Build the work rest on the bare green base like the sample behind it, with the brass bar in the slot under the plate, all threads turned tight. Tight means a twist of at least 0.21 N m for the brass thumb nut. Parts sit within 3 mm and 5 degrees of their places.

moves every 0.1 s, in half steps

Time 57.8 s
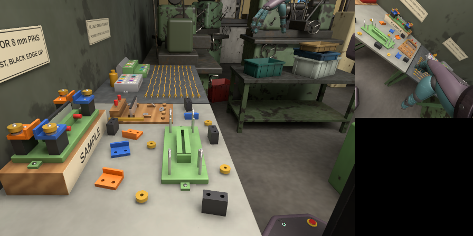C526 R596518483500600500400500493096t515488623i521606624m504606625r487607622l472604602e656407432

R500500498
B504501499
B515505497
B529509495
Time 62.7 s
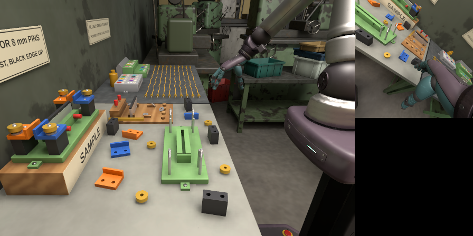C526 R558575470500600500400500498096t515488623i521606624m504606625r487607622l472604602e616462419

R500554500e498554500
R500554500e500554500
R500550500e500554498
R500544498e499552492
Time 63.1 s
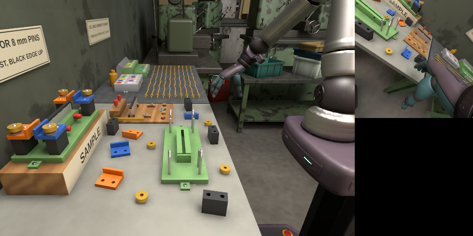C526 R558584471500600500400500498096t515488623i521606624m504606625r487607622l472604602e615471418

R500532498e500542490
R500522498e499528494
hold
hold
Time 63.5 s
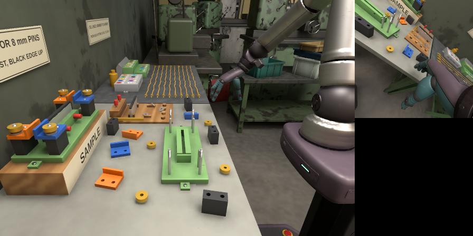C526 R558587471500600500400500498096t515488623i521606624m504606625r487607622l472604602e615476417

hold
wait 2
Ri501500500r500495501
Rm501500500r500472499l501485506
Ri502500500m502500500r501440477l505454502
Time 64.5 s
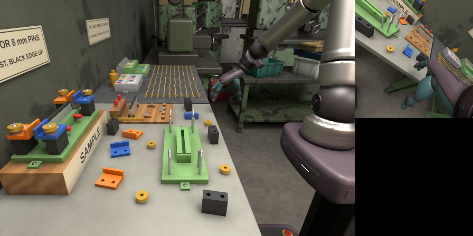C526 R558587471500600500400500498096t515488623i523606624m506606625r490540570l478537568e615476417

hold
R498494498500502500500t500509501i501488501m500491500r500500499l501501497
R492482497500508500500t500512501i501485501m500488500e485490477
R481470493500514500500t500514501i500486501m500488500e476484462
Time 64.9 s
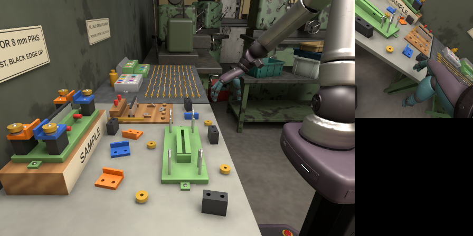C526 R557586470500600500400500499087t515495624i524595626m506599625r490540566l479539560e615476416

R466464486500524500500t500512500i500489500m500488500l500500499
R448466482500532500500t500513500i500488500m500488500
R431472477500540500500t500513500i500490500m500488500
R413480472500546500500t500512500i500489500m501488500
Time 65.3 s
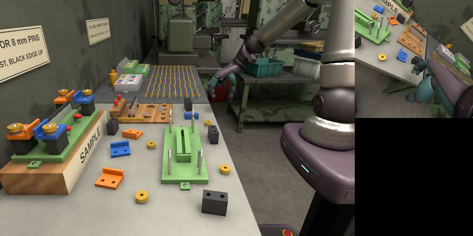C526 R550581468500600500401500515057t515510624i524581626m506584625r490540566l479539560e610473409

R398488466500552500500t500511500i500488500m501488500
R391496462502552500500t500509500i500487500m500488500
R390500464502550500500t500509500i500494500m500488500
R394500465502546502500t500510500i500494500m500495500
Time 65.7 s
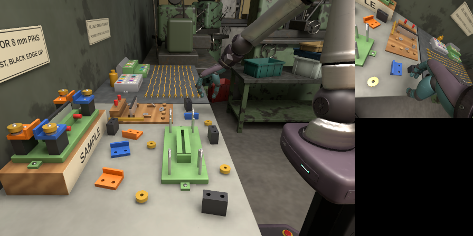C526 R533580463501600500409501542032t515522624i524568626m506570626r490540566l479539560e603472403

R400500468502544502500t500503500m500495500e433502475
R406502469502540502500t500504500m500497500e428504470
R410502469500538502500t500503499i500497499m500497499e421508463
R410502469500538502500t500501500i500499500m500498500e415512452
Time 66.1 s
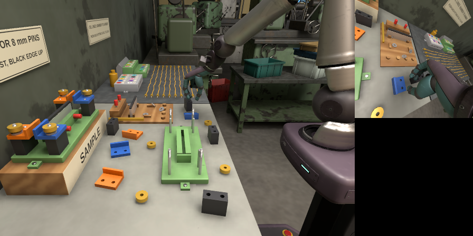C526 R518581458501600500421501562021t515528624i524564626m506565625r490540566l479539560e592472399

R410502469500538502500t500504499i500497499m500498499r500500499e410516445
R404500468502542502500t501509498i499495499m500495499r500500497l500500498e403524436
R394500465502544500500t500501500i500501500m500500501r500501500l501500500
R387502462502548500500m500501501r500500501
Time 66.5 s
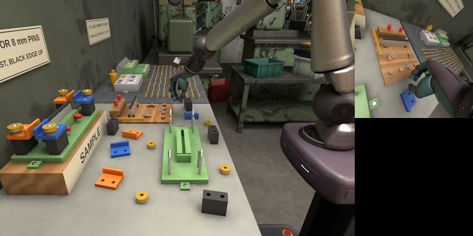C526 R503582454501600499437501578011t516534623i523560625m506561625r490540565l478539558e576476390

R383502459502550500500l500500501
R381504459502554502500
R381506459502554502500
R389512462502554500500
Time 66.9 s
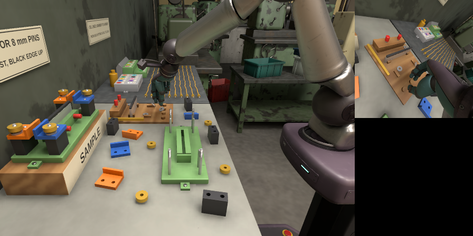C526 R483582448500600499462501592018t515530624i524564625m506564626r490540566l478539560e558486378

R398520466502552500500
R416528470502546500500
R431534475500540502500
R452536482500530502500
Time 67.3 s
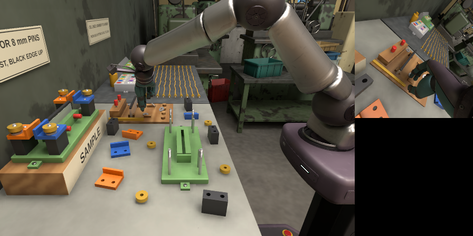C526 R468586443500600500488500599018t515530624i524564625m506564626r490540566l478539560e544499373

R471538489500522500500
R486532496500514500500
hold
hold
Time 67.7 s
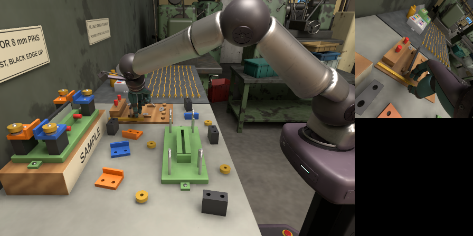C526 R464592441500600500498500600018t515530624i524564625m506564626r490540566l478539560e538506372

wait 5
R504498501
hold
hold
hold
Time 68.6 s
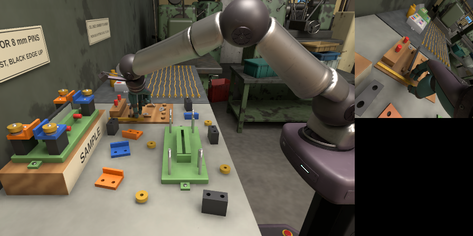C526 R464592442500600500498500600018t515530624i524564625m506564626r490540566l478539560e538506372

R501510504
R501520504
R501528504500502500500
R502526502
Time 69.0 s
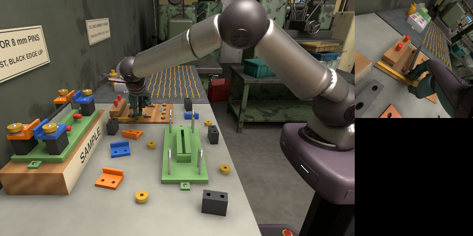C526 R464594442500600500499500600018t515530624i524564625m506564626r490540566l478539560e538508372

hold
hold
R502502500
hold
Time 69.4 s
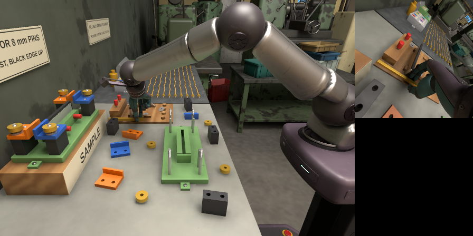C526 R464597442500600500499500600018t515530624i524564625m506564626r490540566l478539560e537509372

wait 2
Rt500504500i500495500m500494500
hold
Rt500504500i500495500m500494499
Rt500504500i500495500m500494499
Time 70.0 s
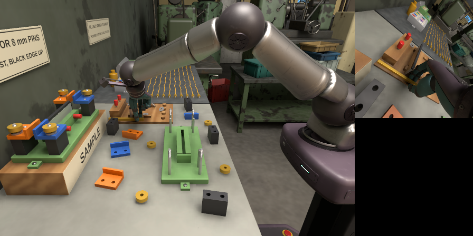C526 R464597442500600500499500600010t515534624i524559625m506558626r490540566l478539560e537509372

Ri500495500m500494500
Rt500504500i500494500m500495500
Rt500499500i500494500m500501500
Rt500504499i499498499m500497498
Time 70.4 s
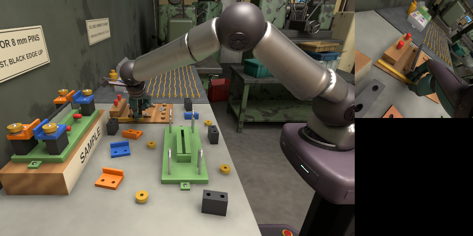C526 R464597442500600500499500600005t515534625i524555626m507555626r490540566l478539560e537509372

Rt501511496i498496497m499494497r500501498l501500498
Rt502518494i498494496m499491496r500500497
R502486500500496500500t502519494i498493497l501501497
R502464500500490498500t502517494r500500497
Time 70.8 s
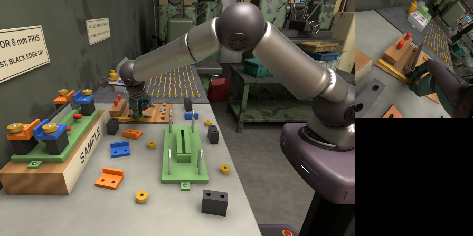C526 R464597442500600500499500600003t515536624i524555625m506554625r490540564l479539557e537509372

R507432497499474496500i498492497r500500497l501500498
R516404490498452489500t501516494r500500497l500500498
R530392476496432485500r500500497l500500498
R549398459495418483500
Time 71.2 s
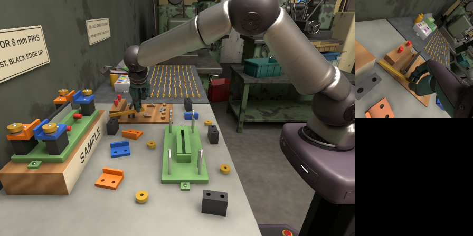C526 R466584441505600500477502597003t516536624i523555625m506554625r490540561l479540555e544498374

R572418441491410482500r500501497l500501498
R593442424489408482500
R612464408487408482500
R622482396485408481500r500501498l500501498
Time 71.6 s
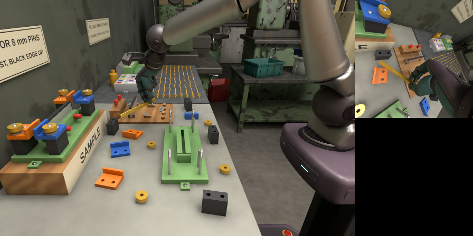C526 R480573429516599499434511574003t516536624i523555625m506554625r490541558l478541553e565481378

R624496396481408481500
R617506403479408480500
R602520417477414480500t500516494r499501499
R584538428477424482500
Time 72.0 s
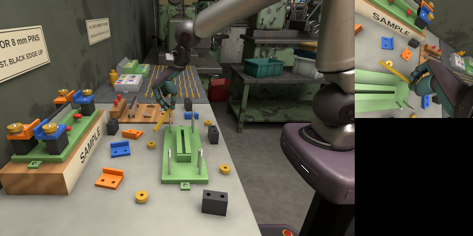C526 R499574413527596500409526531003t516536624i523555625m506554625r490542556l478542551e584472384

R563548447480442487500
R538552468485460492500
R518542487491478494500
hold
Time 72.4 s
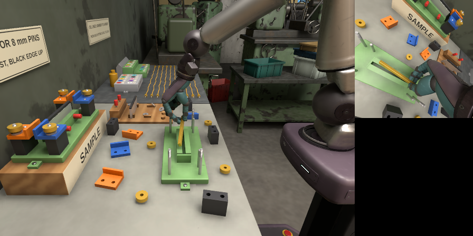C526 R507581407533594500406533503003t515537624i523555625m506554625r490542556l478542551e585472387

hold
hold
hold
hold
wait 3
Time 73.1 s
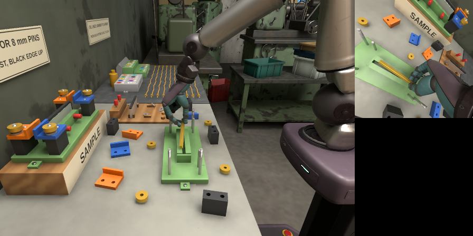C526 R507583406534594499406534502003t515537624i523555625m506554625r490542556l478542551e583473388

hold
R502500498498496502500
R502502498498494502500t499516494r500501500
R502506498497492504500
R502506498495490503500
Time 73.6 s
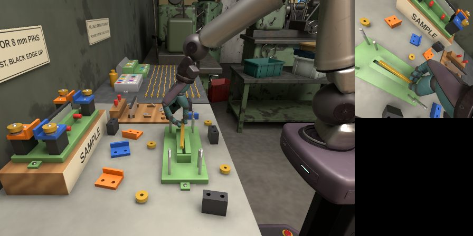C526 R507583406533594500406533499003t515537624i523555625m506554625r490543556l478542551e583473389

R500506498495490503500
R500504498496490501500
R502506500498494502500
R502508498
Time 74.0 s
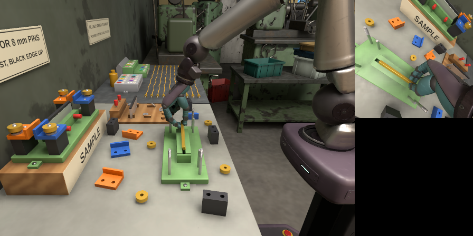C526 R507585406532595499405532493003t515537624i523555625m506554625r490543556l478542551e583473390

R501508496
R499506492
R498504489
R500502490
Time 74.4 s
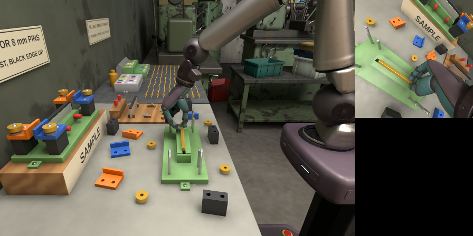C526 R506586405532595499405532493003t515536624i523555625m506554625r490543556l478542551e582474390

R500500490499500506500
R502500490500500514500
R506498491500498526500
R511500492498496536500
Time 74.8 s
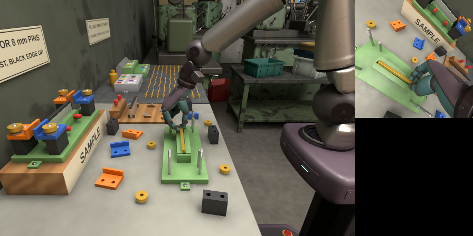C526 R506587403526597499404526493003t515536624i523555625m506554625r490543556l478542551e584473390

R513500494500496540500
R515502496500498540500
R512502498501500533500
R512502500500500524500
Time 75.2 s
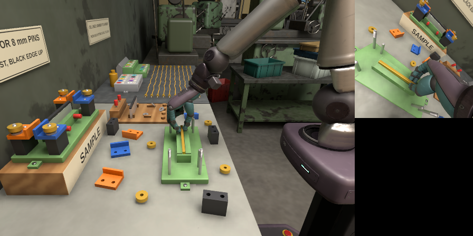C526 R507587402504600499401504491003t514536624i523555625m506554625r490543556l478542551e592471394

R509502497i499493497
R507500497501500508500
hold
hold
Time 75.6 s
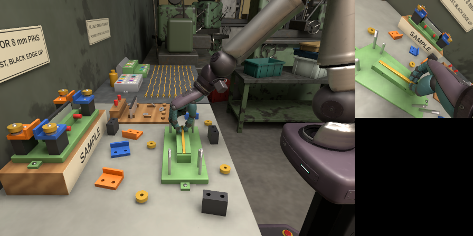C526 R507587402498600500400498491003t514536624i523555625m506554625r490543556l478542551e595471397

hold
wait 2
Rt500508497i499496499m500496498
Rt501500500i500499500m500499500
Rt500498500i500502500m500502500
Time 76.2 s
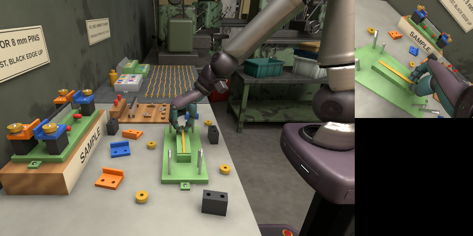C526 R507587402497600500400497491004t514535624i523555625m507554625r490543556l478542551e595471397

Rt500496500i500504500m500504500
Rt500492500i500510500m500512500r500499502l500499501
Rt500494500m500511500r500500504l500500503
Ri500506500m500507500r500499504l500499504
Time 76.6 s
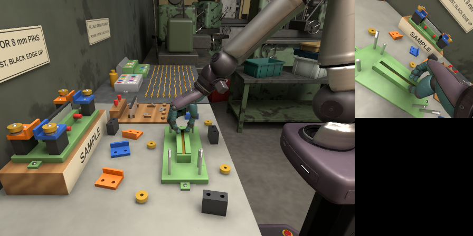C526 R507587402498600500400498491020t514529624i523563625m506564625r490542558l478541552e595471397

Rr501497504l501497504
Rt501500500r500497504l501498505
Rr500498504
Rr500500502
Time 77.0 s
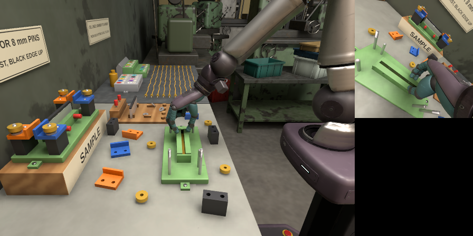C526 R507587402498600500400497491023t515528624i523565625m506565625r490539563l478539558e595471397

Rr500500502l500500502
R502486500
R502462500r500500502
R490436513r500501501
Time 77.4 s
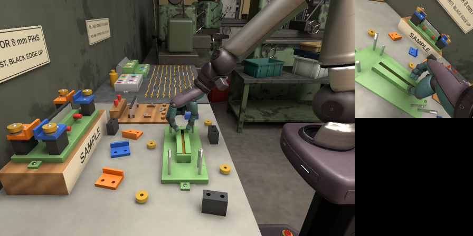C526 R507584402497600500400497491022t515528624i523565625m506565625r490539566l478539560e596471395

R470418536500502500500l501500500
R444420570500504498500
R419440602500506498500
R399464626
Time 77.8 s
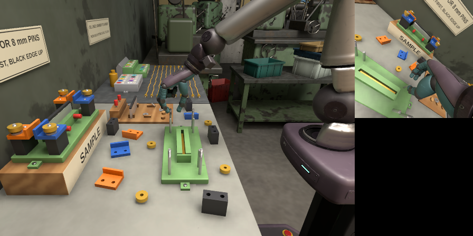C526 R498572413498600500400498493022t515528624i523565625m506565625r490540566l479539560e596470393

R389484638500506498500
R384494642
R384498642500506498500
R384502642
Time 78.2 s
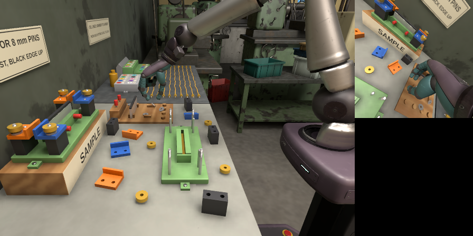C526 R479571436500600499400500495022t515528624i523565625m506565625r490540566l479539560e579478405

R384504642500506500500
R389514636502506500500
R399532626
R419548599502504500500
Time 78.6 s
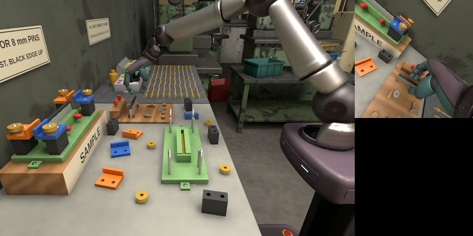C526 R461575457501600499400501498022t515528624i523565625m506565625r490540566l479539560e563492418

R449556565
R475548532
R492528513502502502500
hold
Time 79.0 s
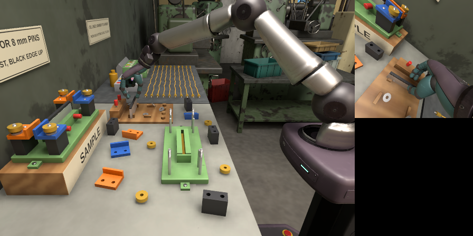C526 R456582464500600500400500499022t515528624i523565625m506565625r490540566l479539560e555502423

hold
hold
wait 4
R501496496
hold
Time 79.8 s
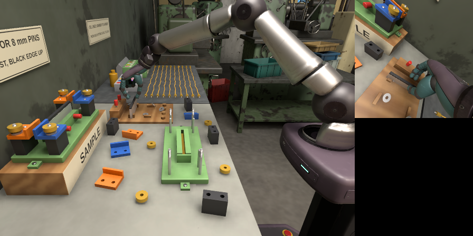C526 R456582464500600500400500499022t515528624i523565625m506565625r490540566l479539560e555502423

hold
R502498498
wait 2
R502518498
R502534498
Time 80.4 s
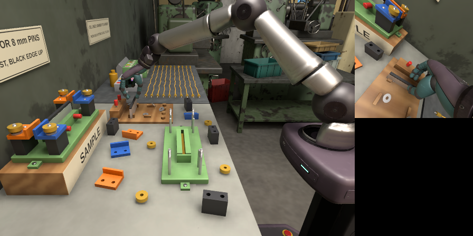C526 R456582463500600500400500499022t515528624i523565625m506565625r490540566l479539560e555502423

R502544498
R502540500
R502528498
R502514498
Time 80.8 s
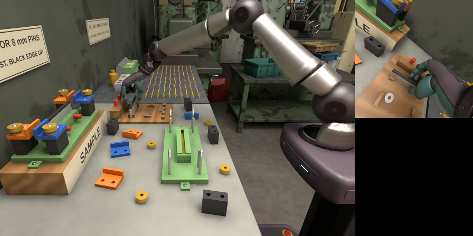C526 R456589463500600500400500499022t515528624i523565625m506565625r490540566l479539560e554505425

hold
hold
hold
Rt500505500i500495500m500495500
hold
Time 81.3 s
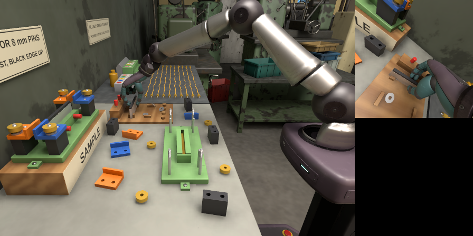C526 R456590463500600500400500499021t515529624i523565625m506565625r490540566l479539560e554505425

Rt500505500i500495500m500495500
Rt500504500i500495500m500495500
Rt500504500i500495500m500495500
Rt500504500i500495500m500495500
